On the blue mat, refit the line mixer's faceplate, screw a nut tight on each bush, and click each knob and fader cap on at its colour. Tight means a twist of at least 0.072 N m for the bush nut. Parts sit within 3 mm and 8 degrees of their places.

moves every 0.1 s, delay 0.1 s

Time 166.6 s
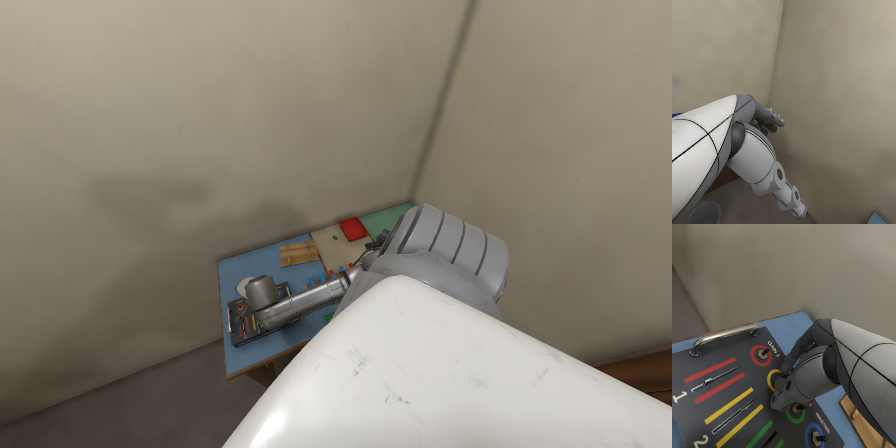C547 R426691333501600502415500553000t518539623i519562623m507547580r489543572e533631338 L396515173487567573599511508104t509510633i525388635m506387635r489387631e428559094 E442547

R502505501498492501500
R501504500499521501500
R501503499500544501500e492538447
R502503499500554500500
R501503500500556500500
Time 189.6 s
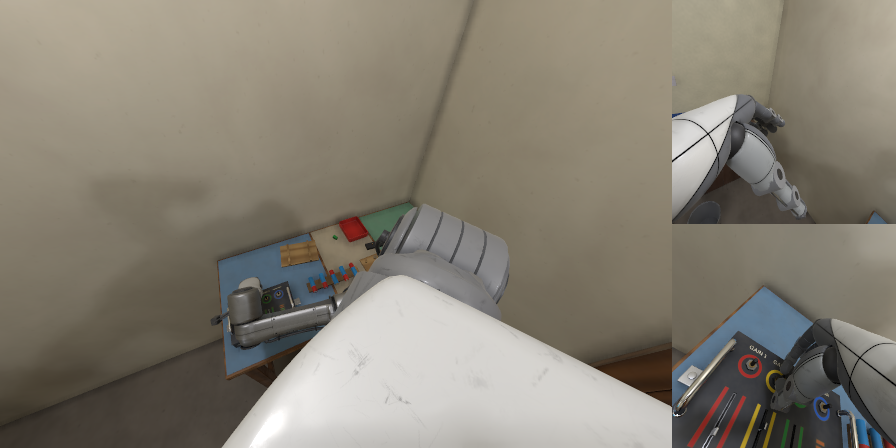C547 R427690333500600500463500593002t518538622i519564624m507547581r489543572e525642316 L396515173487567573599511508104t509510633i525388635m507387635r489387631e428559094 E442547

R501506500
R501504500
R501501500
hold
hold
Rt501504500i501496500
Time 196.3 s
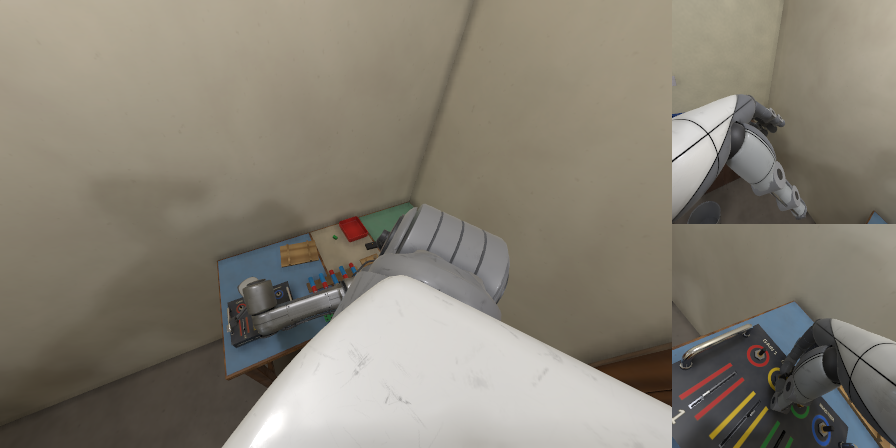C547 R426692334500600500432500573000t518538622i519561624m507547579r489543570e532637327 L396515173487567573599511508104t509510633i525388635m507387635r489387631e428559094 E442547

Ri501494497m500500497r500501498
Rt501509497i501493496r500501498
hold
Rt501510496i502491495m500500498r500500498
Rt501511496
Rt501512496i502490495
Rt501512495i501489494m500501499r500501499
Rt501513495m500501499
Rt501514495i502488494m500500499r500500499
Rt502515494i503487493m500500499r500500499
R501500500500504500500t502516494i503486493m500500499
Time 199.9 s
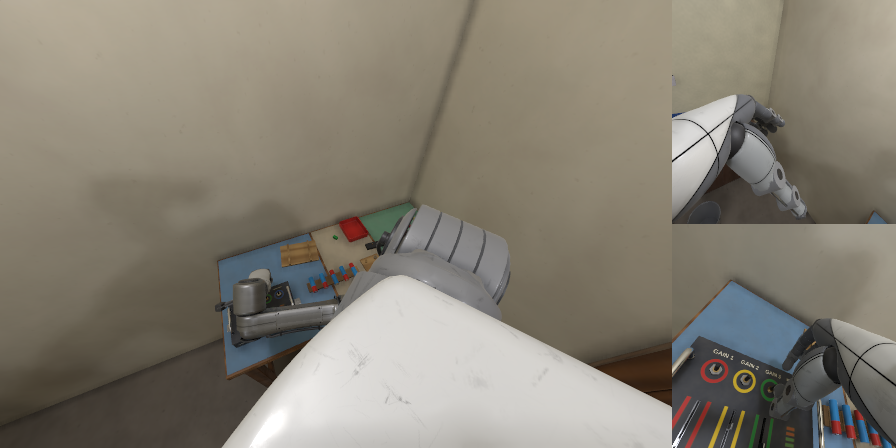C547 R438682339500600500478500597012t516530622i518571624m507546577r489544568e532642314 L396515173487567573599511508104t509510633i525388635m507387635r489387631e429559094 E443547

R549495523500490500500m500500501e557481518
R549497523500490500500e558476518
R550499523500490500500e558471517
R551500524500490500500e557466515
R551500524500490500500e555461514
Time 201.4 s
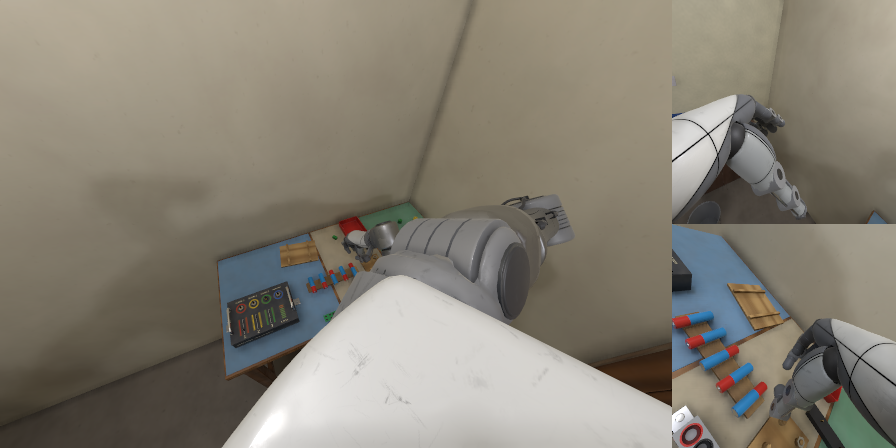C547 R518681377500600500428500569013t516530622i518572624m507547579r489544571e604584332 L396515173486567573599511508104t509510633i525388635m507387635r489387631e428559094 E442547

R541522520501491501500
R539524518501492500500
R529519513500494500500
R516511507
R507504503500499499500
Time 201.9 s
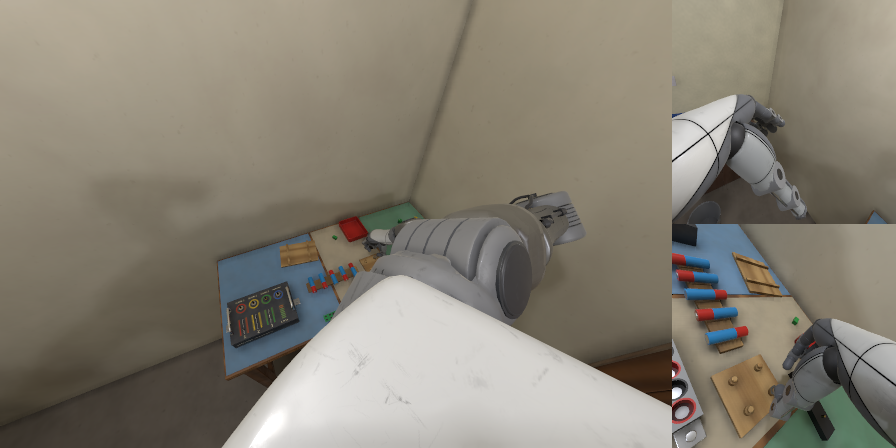C547 R538692388499600500418499557013t516530622i518572624m507547579r489544571e605583331 L396515173486567573599511508104t509510633i525388635m507387635r489387631e427559094 E442547

hold
hold
hold
hold
hold
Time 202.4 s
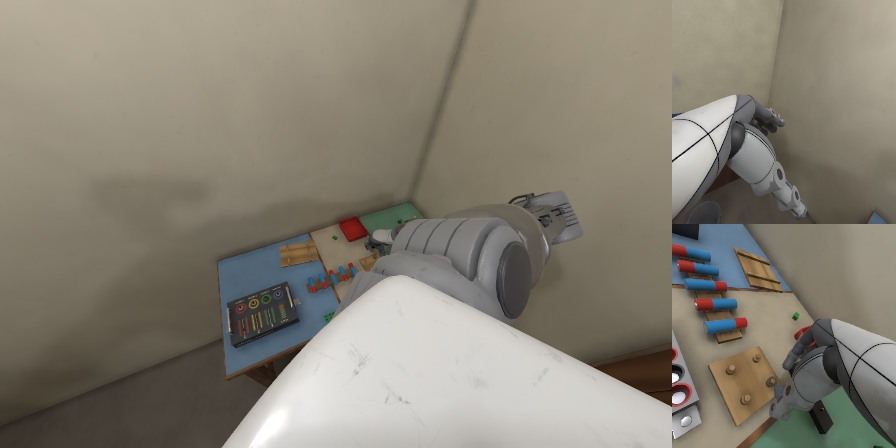C547 R540693389500600500417500556013t516530622i518572624m507547579r489544571e605583332 L396515173486567573599511508104t509510633i525388635m507387635r489387631e428559094 E442547

R499500500
R498500499
hold
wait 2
R500506499500501501500
R500512499500502501500
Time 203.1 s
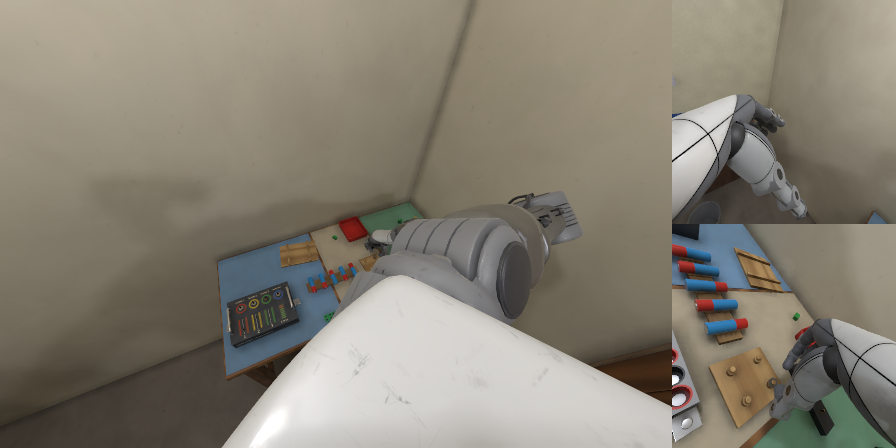C547 R540694388500600500417500556013t516530622i518572624m507547579r489544571e605583332 L396515173486567573599511508104t509510633i525388635m507387635r489387631e428559094 E442547

R500513500
R500510500
R500508500
R500508499
hold
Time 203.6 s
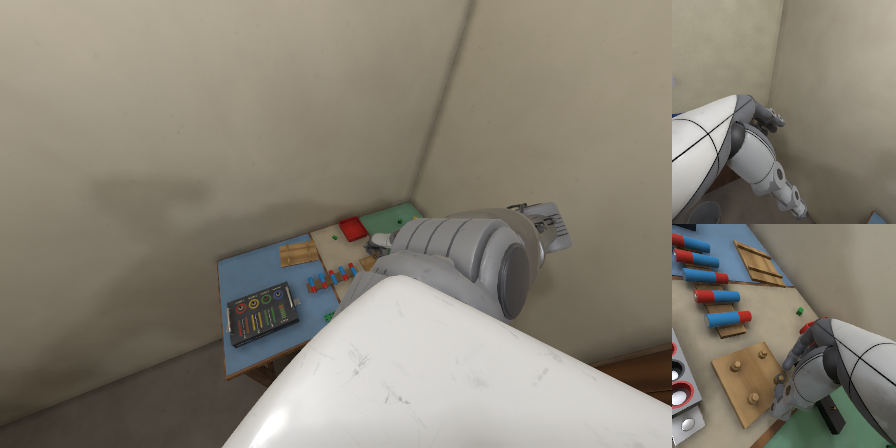C547 R540699388499600500418499558013t516530622i518572624m507547579r489544571e603589330 L396515173486567573599511508104t509510633i525388635m506387635r489387631e428559094 E442547

R500501500
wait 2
Rt500502500i500497500
Rt501505500i501494500
Rt501505500
Rt501506500i501494500
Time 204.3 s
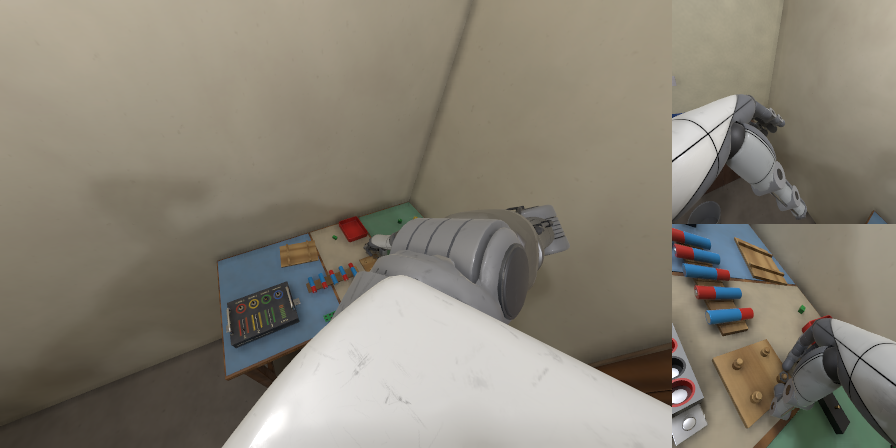C547 R540701388499600500418499558009t517532623i518569624m507547579r489544571e603590330 L396515173486567573599511508104t509510633i525388635m507387635r489387631e428559094 E442547

Rt501505500i501494500
Rt501505500i501494500
Rt500502499i500497498
Rt500505498i500495497m500500498r500500498
Rt501508497i501493496m500500496r500500497
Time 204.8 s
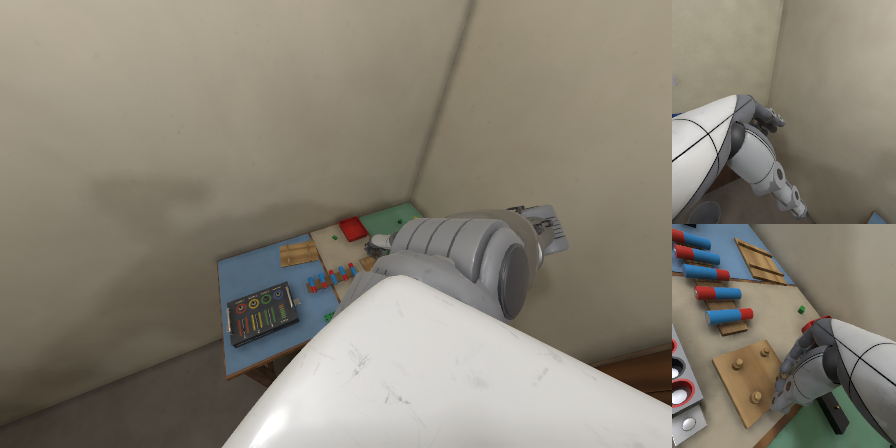C547 R540701388499600500418499558002t517537623i519563625m507547579r489544571e603590330 L396515173486567573599511508104t509510633i525388635m507387635r489387631e428559094 E442547

R500498500t501508497r500500497
R500496500m500500497r500500497
R500493500t500507498m500500497r500500497
R500491500t500507498m500500497r500500497
R501488499t500507498m500500497r500500497
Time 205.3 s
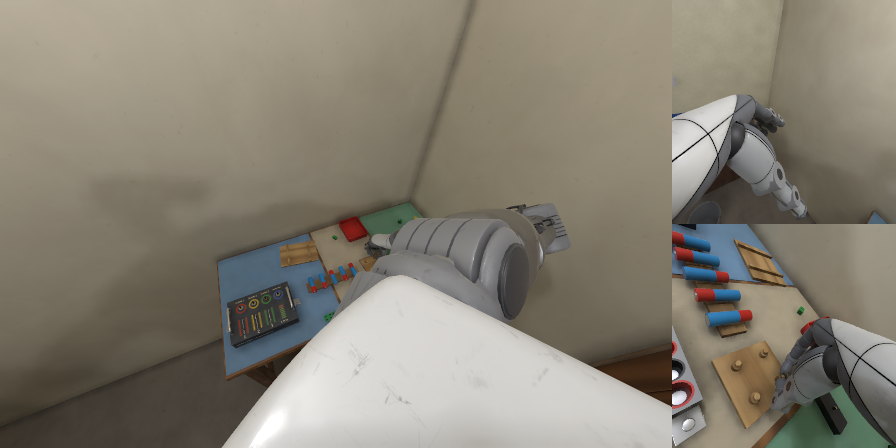C547 R540699388499600500418499558001t518538622i519563624m507547574r489544567e603589330 L396515173486567573599511508104t509510633i525388635m507387635r489387631e428559094 E442547

R500486499t500507498m500500497r500501497
R500484500
R500484500t500507498m500501497r500501497
R500490500
hold
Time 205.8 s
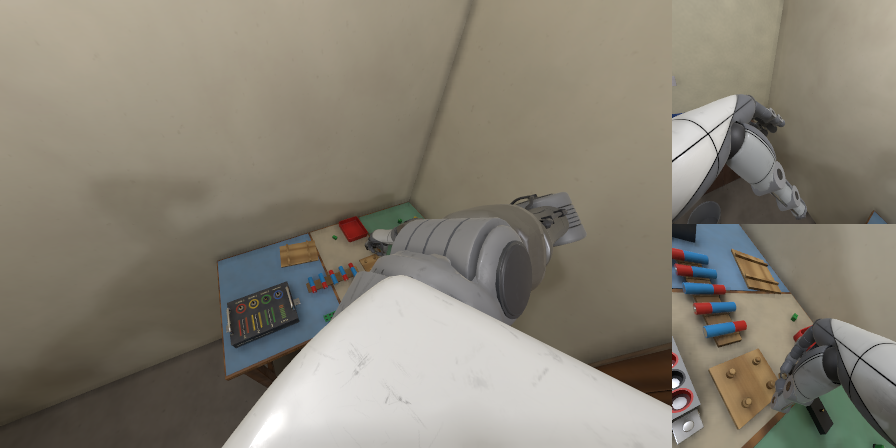C547 R540692388499600500418499558001t518538622i519563624m507547570r489545562e606582331 L396515173486567573599511508104t509510633i525388635m507387635r489387631e428559094 E442547

Rt500507498m500501499r500502499
hold
R498497499
R486483493500499500500
R473470487500497500500
R466469483500496500500
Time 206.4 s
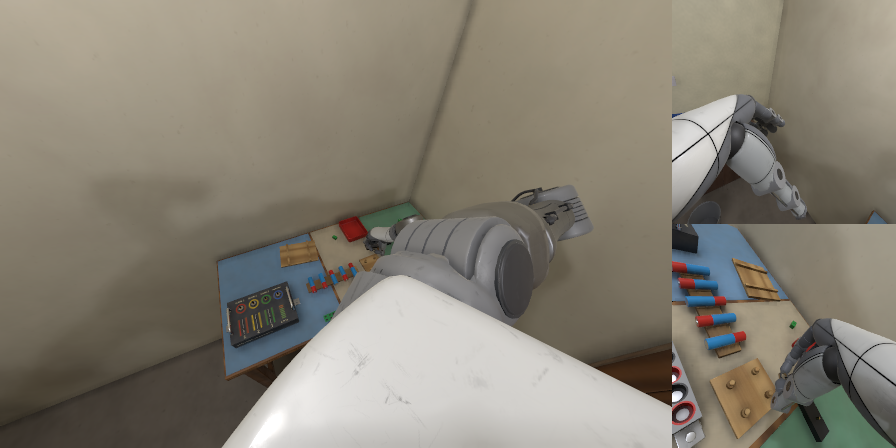C547 R535686386499600500418499557002t518538622i519563624m507549568r489547560e606579332 L396515173486567573599511508104t509510633i525388635m507387635r489387631e427559094 E442547

R462474482500496500500
R459482481500496500500
R457489480499496500500
R455495479499496500500e483506520
R454498478500495500500e480512520
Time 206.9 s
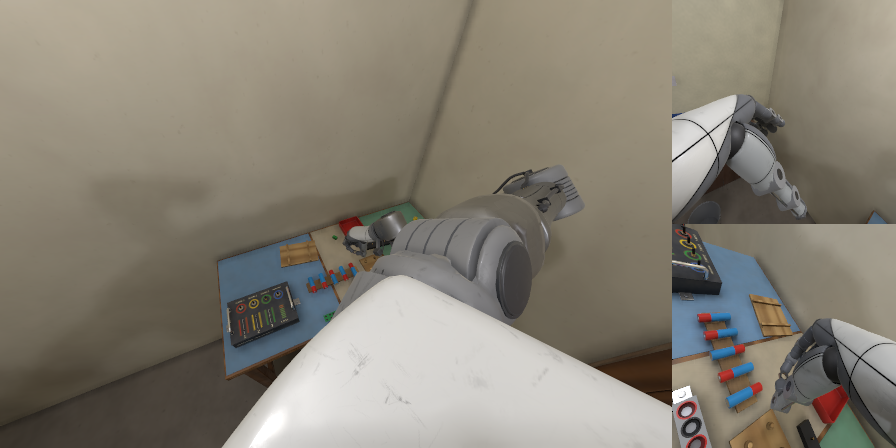C547 R514676376500600500414500551002t518538622i519563624m507549568r489547560e603573340 L396515173486567573599511508104t509510633i525388635m507387635r489387631e428559094 E442547

R454499478500495500500e478517518
R453499478500496501500e476521516
R453499477499496501500e475522515
R454499477499495500500
R454498478500495500500
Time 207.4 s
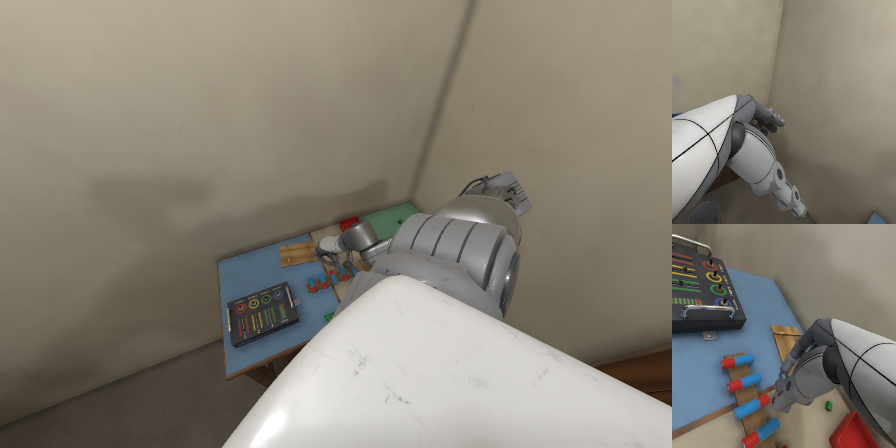C547 R488676363500600500410500543002t518538622i519563624m507549568r489547560e591583349 L396515173486567573599511508104t509510633i525388635m507387635r489387631e428559094 E442547

R453499478500496501500
R454499478500496501500
R454499478500496500500
R454500478500496500500t500507498i501493497
R455502478499495500500t500507498
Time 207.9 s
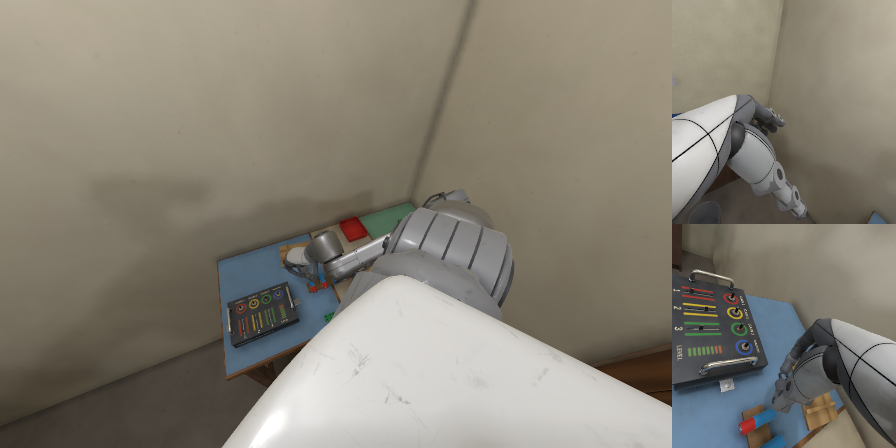C547 R463676351500600501407500536002t518538622i519563624m507549568r489547560e573599354 L396515173486567573599511508104t509510633i525388635m507387635r489387631e428559094 E442547

R457507479499495500500t500507498e459525502
R459512480500496501500t500507498e460526497
R463517481500497501500t500507498
R469520484500497501500t500507498
R480515490t500507498
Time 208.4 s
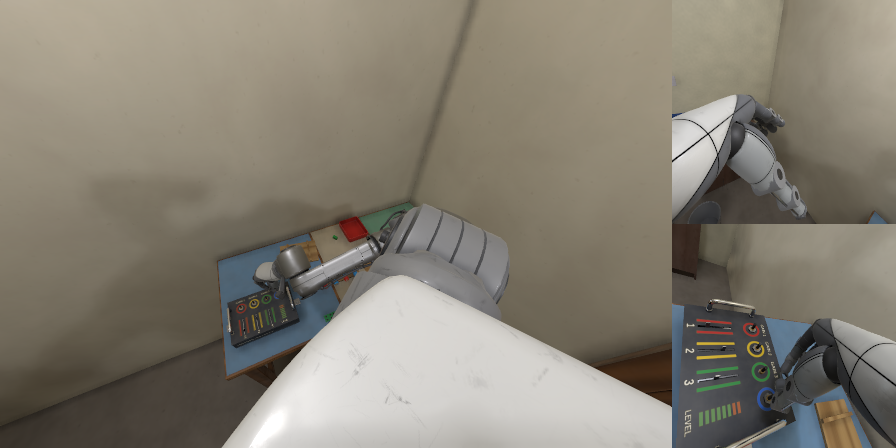C547 R440682340500600500404500529002t518538622i519563624m507549568r489547560e551614353 L396515173487567573599511508104t509510633i525388635m507387635r489387631e428559094 E442547

R491507496t500507498
R499502498500500500500t500507498
R501500499t500507498
Rt500507497
Rt500508497
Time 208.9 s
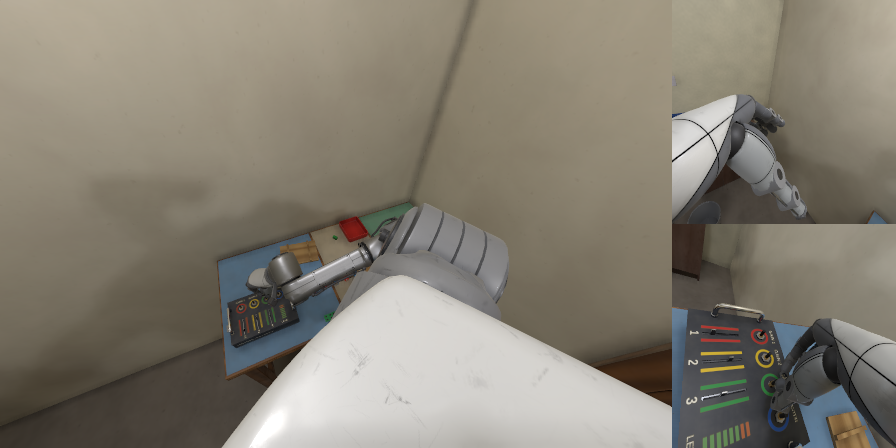C547 R436686338500600500404500527002t518538623i519563624m507549568r489547560e545619350 L396515173487567573599511508104t509510633i525388635m507387635r489387631e428559094 E442547

Rt500507498
Rt500507498
Rt500507498
Rt500507498
R502499501t500507498
R503499501t500507498
